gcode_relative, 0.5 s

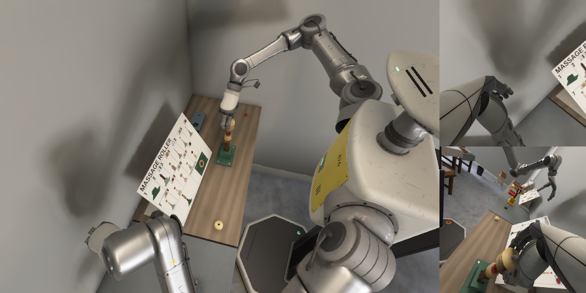R 511 -219 265, 2 0 -100, 0 100 0, 41, tips 14 21 134, 25 79 135, 7 78 135, -11 47 60. L 582 398 340, 0 0 -100, -100 0 0, 104, tips 9 10 133, 25 -112 135, 7 -113 135, -11 -113 131. Base. Camera 302 432 982, 21 -56 -80, -91 -40 4

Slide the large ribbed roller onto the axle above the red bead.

T1 G91 G1 X0.0 Y0.2 Z-40.9 A0.0 B0.0 C0.0 S26.6
